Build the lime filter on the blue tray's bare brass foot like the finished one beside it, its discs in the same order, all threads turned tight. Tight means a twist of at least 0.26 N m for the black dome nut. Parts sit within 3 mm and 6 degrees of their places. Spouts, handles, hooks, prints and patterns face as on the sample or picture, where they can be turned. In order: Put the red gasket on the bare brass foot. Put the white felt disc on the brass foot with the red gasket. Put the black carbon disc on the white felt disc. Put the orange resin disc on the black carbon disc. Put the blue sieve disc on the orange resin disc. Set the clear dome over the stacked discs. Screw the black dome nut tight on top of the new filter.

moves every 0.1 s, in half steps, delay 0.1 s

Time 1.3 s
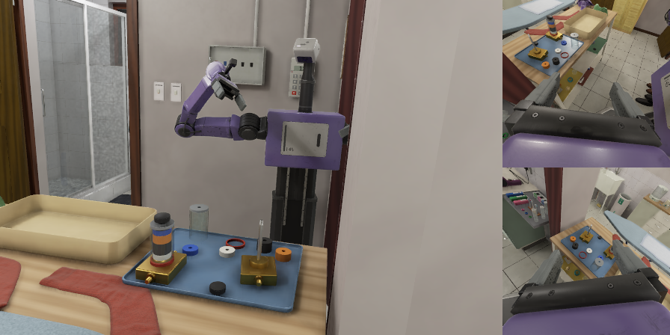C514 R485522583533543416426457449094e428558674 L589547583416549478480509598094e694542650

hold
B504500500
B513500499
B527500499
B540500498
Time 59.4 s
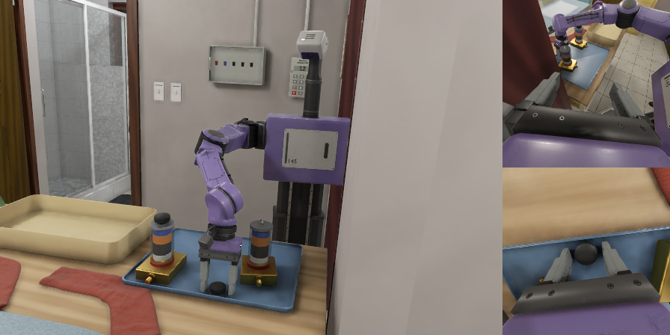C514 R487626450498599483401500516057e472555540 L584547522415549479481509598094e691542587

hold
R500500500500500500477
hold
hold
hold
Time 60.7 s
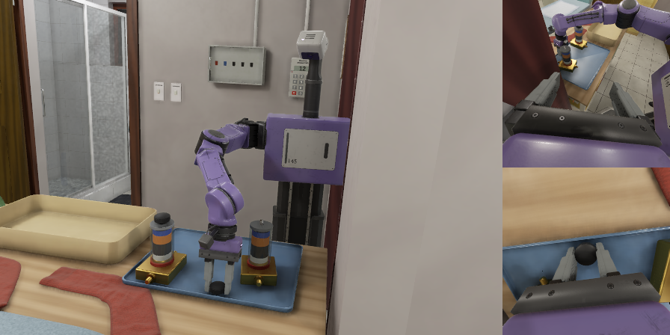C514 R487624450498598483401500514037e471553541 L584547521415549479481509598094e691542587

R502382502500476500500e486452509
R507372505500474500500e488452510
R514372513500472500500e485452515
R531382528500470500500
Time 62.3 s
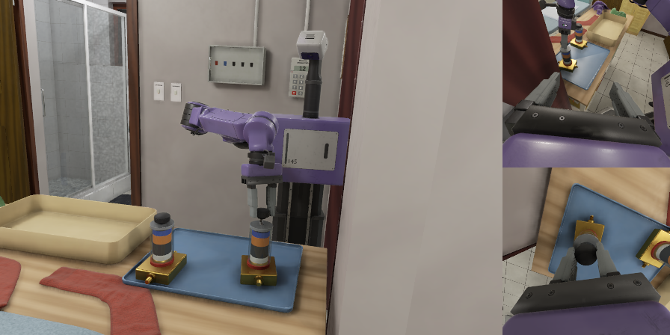C514 R512585473507598483407500464037e459534550 L584547521415549479481509598094e691542587

hold
hold
R500504498
R500506498
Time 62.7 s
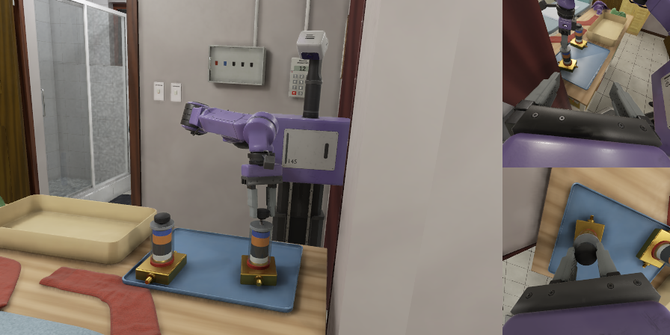C514 R512586473507598483407500464037e459534550 L584547522415549479481509598094e691542587

R500510498
R500514500
R500516500
R500516500
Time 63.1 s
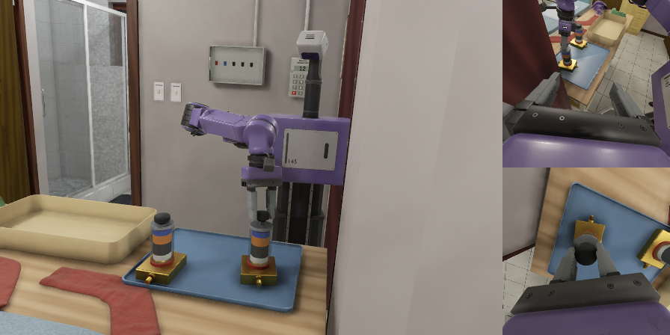C514 R512588473507598483407500464037e459535550 L584547522415549479481509598094e691542587

R500512498
hold
hold
hold
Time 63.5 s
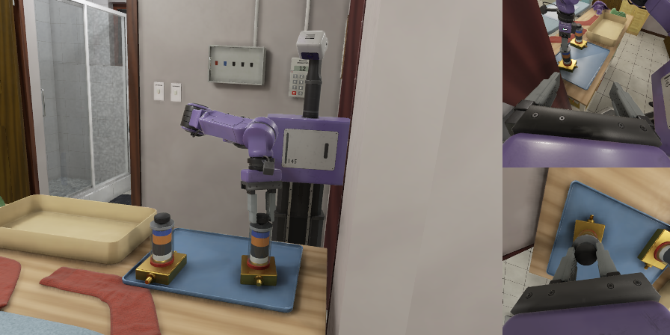C514 R512589473507598483407500464037e459535550 L584547522415549479481509598094e691542587

R500500498500500500500
hold
hold
hold
R500500500
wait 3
R500500500500500500511
R500500498
R500502498
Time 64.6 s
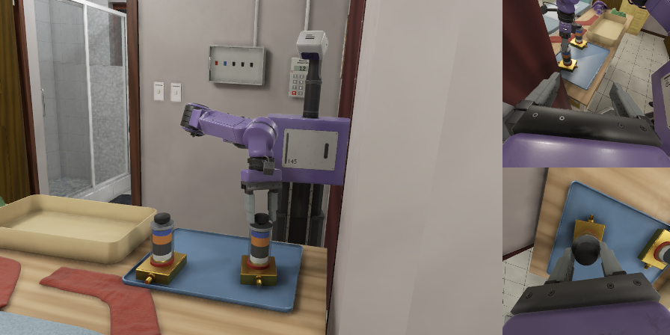C514 R512589473507598483407500464048e459535550 L584547522415549479481509598094e691542587

R500502500502500500500
R500500502506500503500
R500500502513500507500
R500500502523500509500
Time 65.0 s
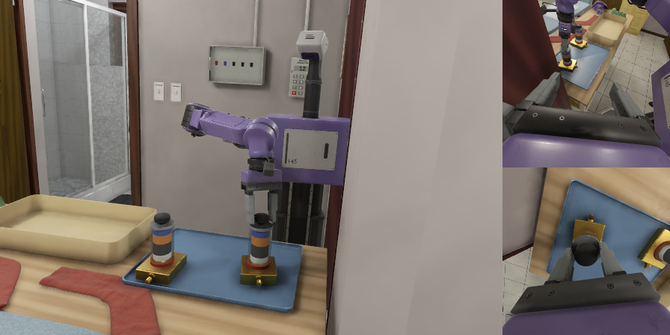C514 R512589473505599486407500464048e460535549 L584547522415549479481509598094e691542587

R500500502525500509500
R502500502521498508500
R500500502511482506500
R500500502506456503500
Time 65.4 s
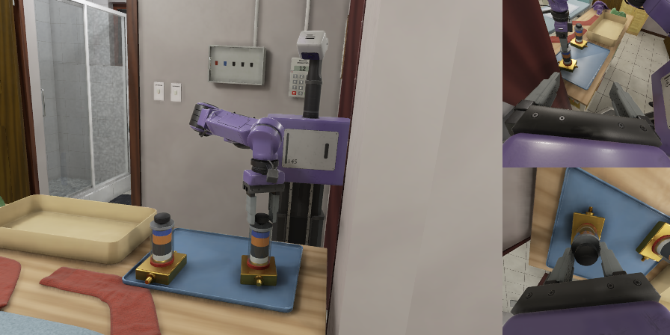C514 R512589474500600499408500462048e467534545 L584547521415549479481509598094e691542587

R500500502502426500500
R500500502500402500500e493530495
R500500500500414500500
R498500500500448500500
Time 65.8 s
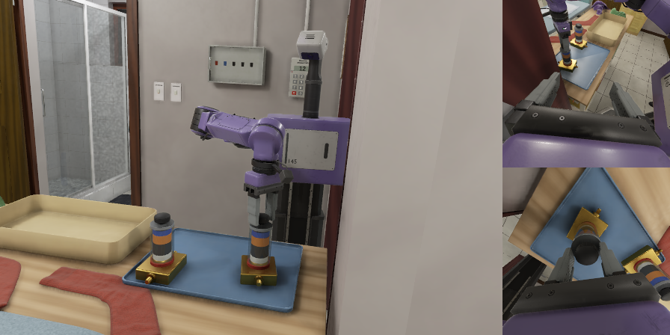C514 R512589474500600500438500422048e467538544 L584547522415549479481509598094e691542587

hold
hold
hold
R500500500500528500485
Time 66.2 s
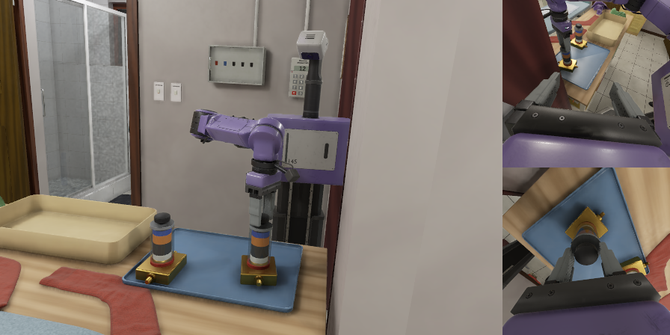C514 R512589474500600500445500417048e467539544 L584547522415549479481509598094e691542587

R500500500500558500500
R502500500500590500500
R502500500500610500500
R500500500500624500500e509472504
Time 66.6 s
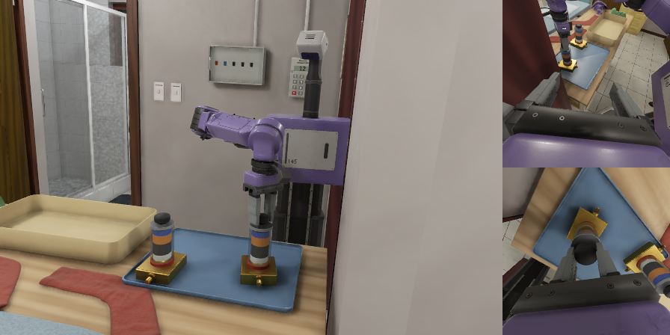C514 R512589474500600500413500451037e468535545 L584547522415549479481509598094e691542587

R500502500500628500494
R500502500500628500500
R500502500500628500500e511472504
R500502500500628500500
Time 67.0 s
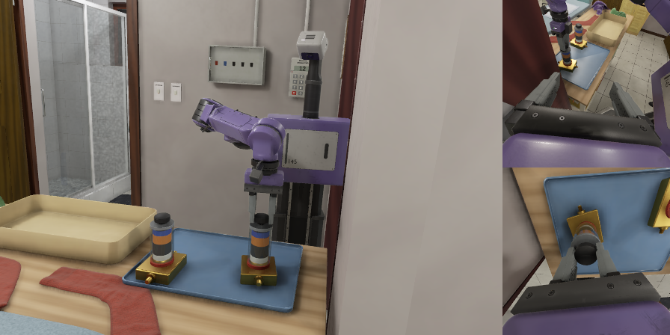C514 R512589474500600500404500527037e469529546 L584547522415549479481509598094e691542587

R500502500500628500500
R500502500500628500500
R500502500500628500500e519472506
R500502500502628500500
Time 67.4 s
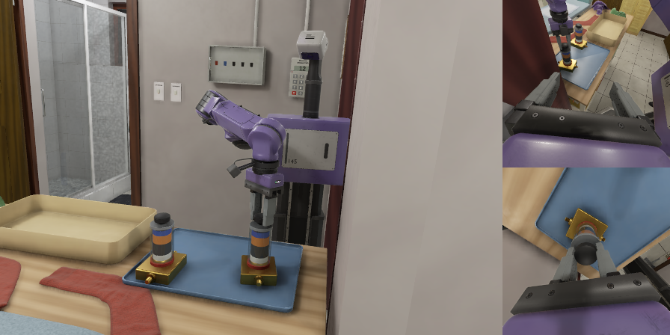C514 R512589474500600500452500588037e473524547 L584547522415549479481509598094e691542587

R498502500502628500500
R498502500500628500500e523472507
R498502502500628500500
R498502502500628500500
